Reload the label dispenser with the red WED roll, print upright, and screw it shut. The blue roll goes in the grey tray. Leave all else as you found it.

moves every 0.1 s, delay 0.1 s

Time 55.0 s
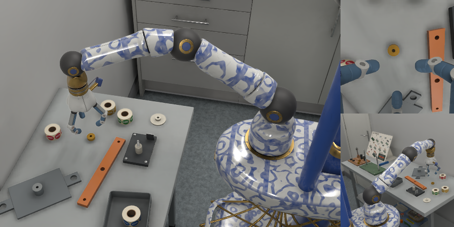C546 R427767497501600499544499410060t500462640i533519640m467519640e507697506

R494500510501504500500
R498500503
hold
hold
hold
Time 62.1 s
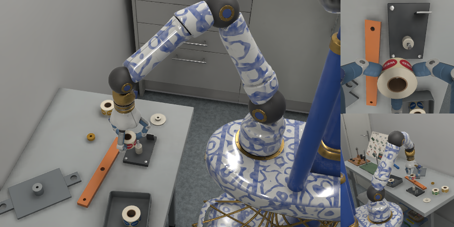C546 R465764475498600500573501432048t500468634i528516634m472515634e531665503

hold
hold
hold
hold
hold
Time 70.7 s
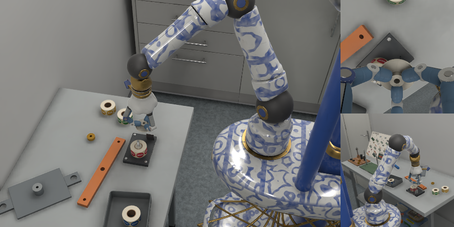C546 R475767491500600500600500508016t500483632i514508632m486507632e542666515

R493510481500493501500
R497510492499497501500
hold
hold
hold
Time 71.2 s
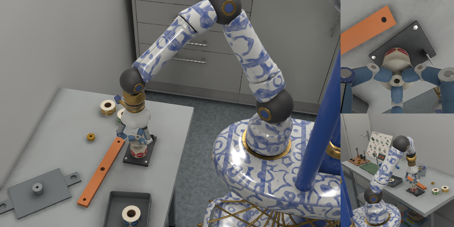C546 R470771481500600500598500520016t500483632i514508632m486507632e535670514

hold
R500501500
R500502500
R500502500
R500503500
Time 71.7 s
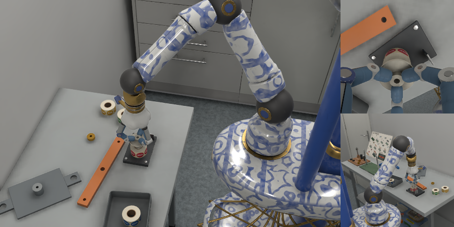C546 R471772481500600500598500520016t500483632i514508632m486507632e534670514

R501504500
R500505500
R500505500
R500506500
R500505500
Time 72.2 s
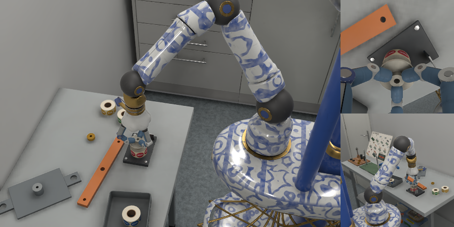C546 R471774481500600500598500520016t500483632i514508632m486507632e533671514

R500505500
R500505500
R500505500
R500505500
R500505500
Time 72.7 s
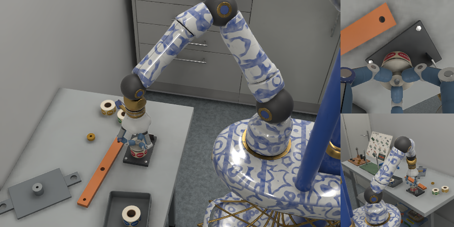C546 R471777481500600500598500520016t500483632i514508632m486507632e532672514

R500505500
R500505500
hold
R500503500
hold
R500500500
hold
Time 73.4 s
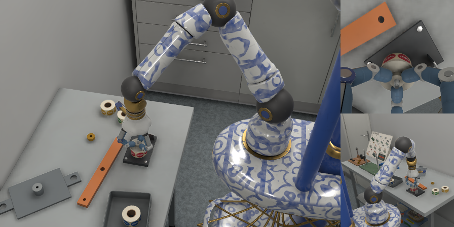C546 R471779481500600500598501520016t500483632i514508631m486507632e531672514

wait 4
R500500500t500501499i498499499m502499499
R500499500t500499500i500500501m500500501
Ri501501500m499501500
R500498500t500498500i502501500m499501500
R500498500t500498500i502501499m498501499
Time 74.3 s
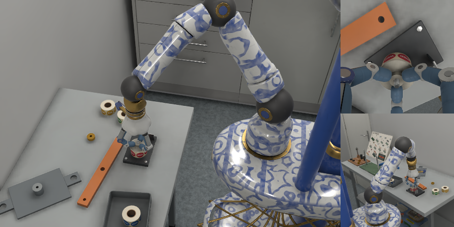C546 R471778481500600500598500520019t500482632i515509632m485508633e531672514

R500497500t500497500i503502500m497502500
R500495500t500493500i507504500m492505500
R498492501t500493500
R490485504i505503500
R480480509500501500500
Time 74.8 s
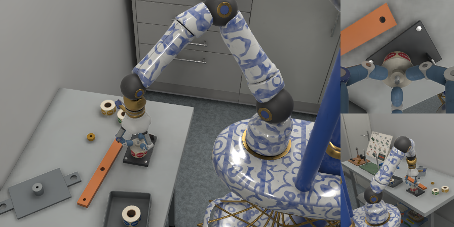C546 R470775482500600500598500520034t500474632i521512632m478512632e532672514

R466484514
R456491518500502500500
R451496520500502500500
R451499520500502500500
R450502520
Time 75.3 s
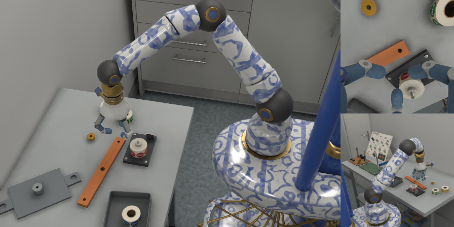C546 R449769490500600499599500517038t500473632i523513632m477513632e520683517

R452507520501502501500
R460517516501502501500
R470526512
R483526507
R494520502
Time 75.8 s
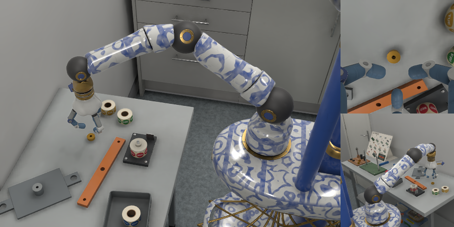C546 R430776499501600500599499515038t500473632i523513632m477513632e507697515

R500511500
hold
R500500500
hold
R500502500
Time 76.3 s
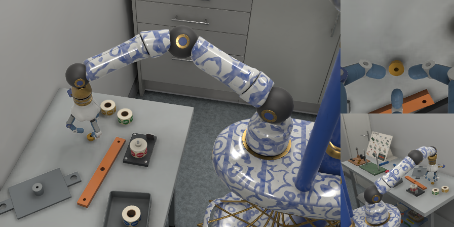C546 R428781499500600500599500515038t500473632i523513632m477513632e506700515

R500512499
R500521499
R500521499
R500515500
R500507500
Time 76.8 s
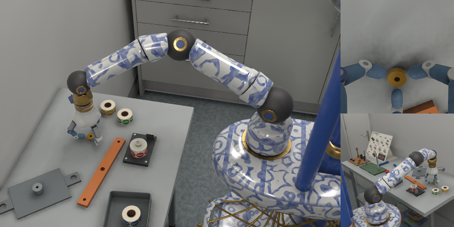C546 R428789499500600500599500515038t500473632i523513632m477513632e505703515

hold
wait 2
Rt500506500i496498500m504498500
hold
Ri496498500m504498500
Rt500503500i496498500m504498500
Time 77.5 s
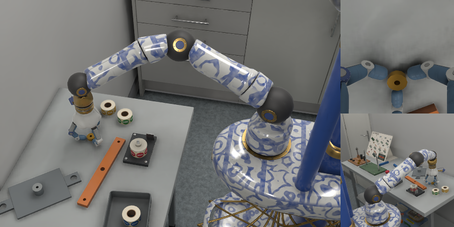C546 R428790499500600500599500515031t500477632i521512632m479512632e504704515

Rt500502500i496498500m504498500
Rt500503500i496497500m504498500
Rt500500499i499499499m502499499
Rt500503497i495497496m506497496
Rt500506496i491495493m509494493
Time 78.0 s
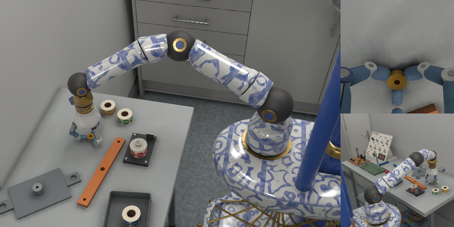C546 R428790499500600500599500515025t500480633i517510633m482511633e504704515

Ri490495493m510494493
R500494500t500506497i491495495
R500484500m509495495
R501470500
R504459500500501500500i491496495m508495495
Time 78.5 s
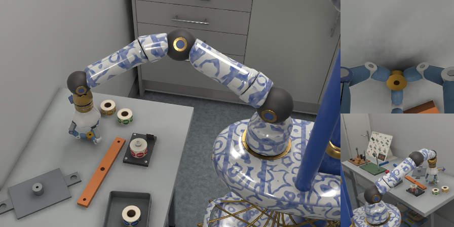C546 R428787499500600500599500515023t500480632i517509631m483510631e505702515

R513458495e515476503
R529466488500502500500
R542477484500504500500
R548487481500504499500
R550494480499504499500
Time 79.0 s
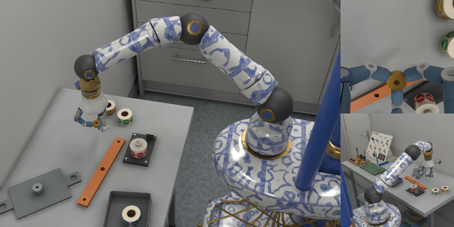C546 R439769495499600500599501511023t500480632i517509631m483509631e515687516

R550498479499504499500
R550500480500505499500
R547502481500504499500
R536506485499503499500
R522510491
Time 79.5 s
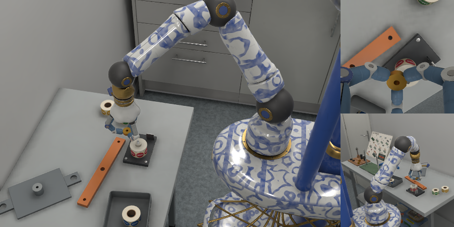C546 R464768484499600501600501504023t500480632i517509631m483509631e533671513

R509510496499501499500
R503506499
hold
R500500500500500499500
hold
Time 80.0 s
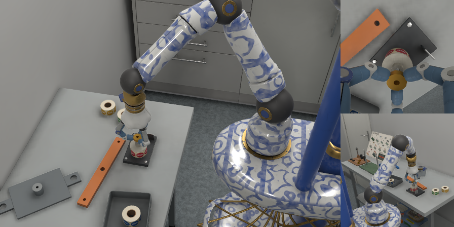C546 R470771481500600500600500502023t500480632i517509631m483509631e534669512

hold
hold
R500502500
R500504500
R500505500
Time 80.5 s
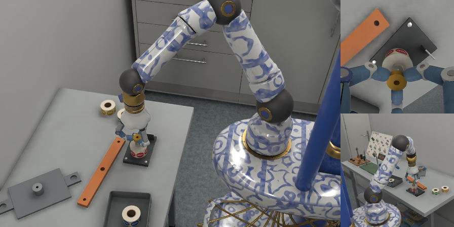C546 R470772481500600500600500502023t500480632i517509631m483509631e534669513

R500505500
R500504500
R500504500
R500504500
R500503500
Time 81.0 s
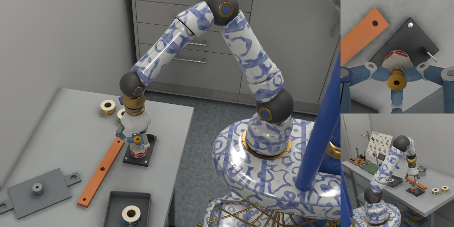C546 R470775481500600500600500502023t500480631i517509631m483510631e533670513

R500502500
hold
R500500500
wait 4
R500500500500503500500
R500500500500514500500
R500501500500527500500t500504498i492496496
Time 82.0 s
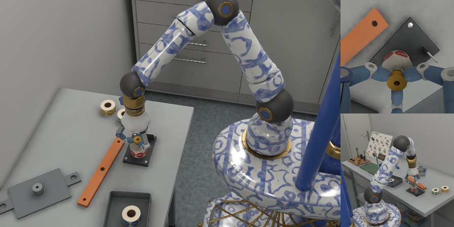C546 R470775481500600500600500498023t500480631i517509631m483510631e533670512

R500501500500541500500i494497497m506496497
R500500500500550499500i493497496m507496496
R500500500500554499500i492497496
R500501500500555500500
R500500500500555500500m507495496
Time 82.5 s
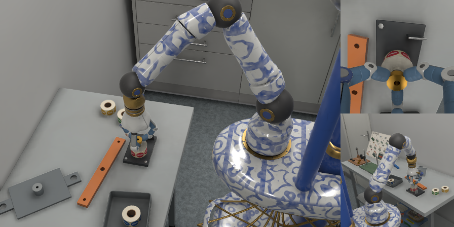C546 R470775481500600500565500424023t500480631i517509631m483510631e534667504

R500500500500555500500
R500501500500555500500
R500501500500555500500
R500500500499555499500
R500500501499555499500
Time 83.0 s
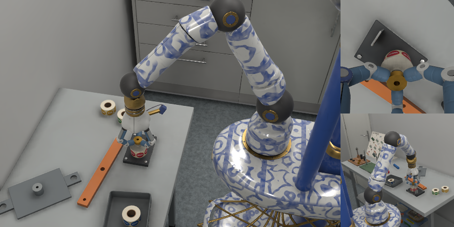C546 R470775481500600500480500402023t500480631i517509631m483510631e535665498

R500501501500555499500
R500501500501555500500
R500500500500554500500
R501500500500554500500
R501501500500555500500
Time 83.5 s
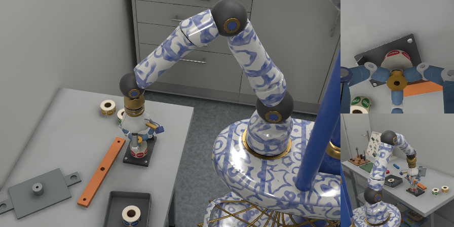C546 R470775482500600500406500466023t500480631i517509631m483510631e535664492

R501501500500555500500
R501500500500555499500
R501501500500555499500
R501501500500555500500
R501501500500555500500
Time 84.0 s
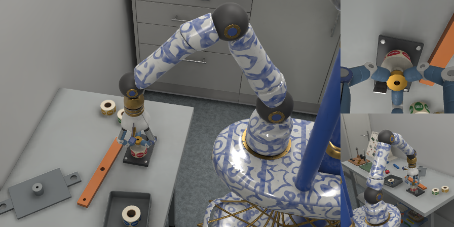C546 R470775482501600500422501562023t500480631i517509631m483510631e535664486

R501501500500555500500
R501501500500555500500
R501501500500555500500
R500501500500555499500
R500501500500555499500
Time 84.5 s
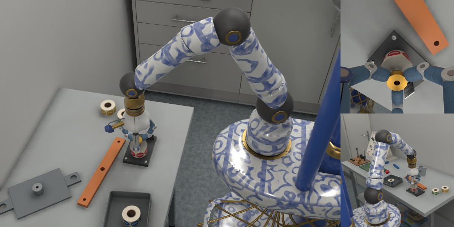C546 R470775482500600499521501598023t500480631i517509631m483510631e536664480

R501501500500555500500
R501501500501555500500
R500501500501555499500
R500501500500555499500
R500501500500548500500
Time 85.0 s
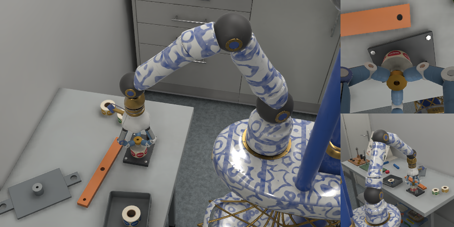C546 R470775482500600500594500533023t500480631i517509631m483510631e536664474

R500501500500528500500
hold
hold
Rt500504498i493497496m506495496
R500501500500496500500t500502499i497499498m503498498
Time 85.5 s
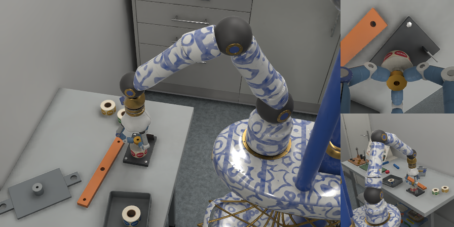C546 R470775482500600499600500498023t500480631i517509631m483510631e536664473

R500501500500486500500t500499500i500500501m500500501e499501496
R500501500500474500500i501500500m499501500
R500501500500460500500t500498500i502501500m499501500
R500501500500448500500t500498500i502501500m498501500
R500500500500443500500t500497500i502501500m498502500
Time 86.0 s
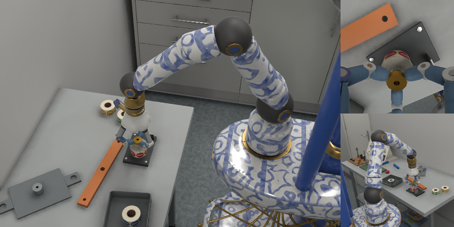C546 R470775482500600499595500533026t500478631i518510631m482510632e536664473

R500500500500442501500
R500500500500443501500t500499500i502501500
R500500500500443500500t500500501
R500499500500443500500t500500501i501501501m499500501
R500499500500444500500i501501501
